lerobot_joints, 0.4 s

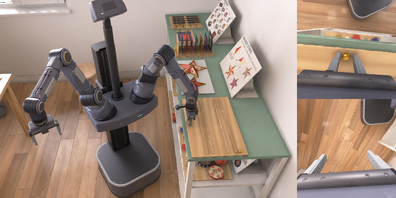R joints 41 -2 -1 86 -15 82 -42, 284 -516 292, 0 0 -100, 0 100 0, 110. L joints -27 42 -56 115 28 34 20, 393 304 24, 0 0 -100, -88 48 0, 34. Torso joints 536. Base. Camera 1306 -501 1355, -64 36 -68, 51 86 -3
{"right_j1.pos": 41.1, "right_j2.pos": -2.0, "right_j3.pos": -0.8, "right_j4.pos": 86.2, "right_j5.pos": -14.9, "right_j6.pos": 82.4, "right_j7.pos": -41.6, "right_grip.pos": 100, "left_j1.pos": -26.9, "left_j2.pos": 42.2, "left_j3.pos": -56.1, "left_j4.pos": 115.4, "left_j5.pos": 27.9, "left_j6.pos": 33.9, "left_j7.pos": 19.7, "left_grip.pos": 31, "t1.pos": 535.7, "forward.pos": 0.0, "left.pos": 0.0, "turn_left.pos": 0.0}

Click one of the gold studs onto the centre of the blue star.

{"right_j1.pos": 41.1, "right_j2.pos": -2.0, "right_j3.pos": -0.8, "right_j4.pos": 86.2, "right_j5.pos": -15.0, "right_j6.pos": 82.4, "right_j7.pos": -41.6, "right_grip.pos": 100, "left_j1.pos": -26.9, "left_j2.pos": 42.3, "left_j3.pos": -56.0, "left_j4.pos": 115.4, "left_j5.pos": 27.8, "left_j6.pos": 33.9, "left_j7.pos": 19.6, "left_grip.pos": 9, "t1.pos": 535.7, "forward.pos": 0.0, "left.pos": -0.1, "turn_left.pos": 0.0}
